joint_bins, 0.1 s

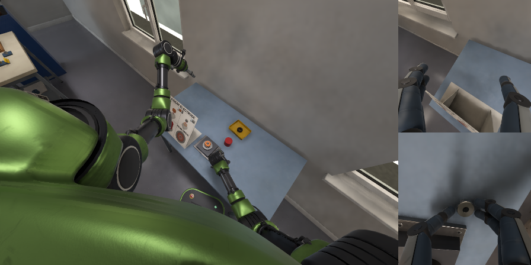R joints -43 -1 80 -28 -57 -124, 393 21 869, -11 0 -99, -99 4 11, 36, tips 0 -27 145, 12 26 147, -12 26 147. L joints 21 42 76 38 -97 67, 771 416 1255, 57 21 -80, 5 -97 -22, 126, tips 0 75 145, 12 -74 147, -12 -74 147. Torso joints 836. Camera 95 27 1823, 45 18 -87, 38 -93 0

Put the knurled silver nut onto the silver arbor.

128 128 128 128 128 128 74 128 130 128 128 126 128 128 127 128 128 128 128 128 128 128 255 128 128 128 128 128 128 128 128 128 128
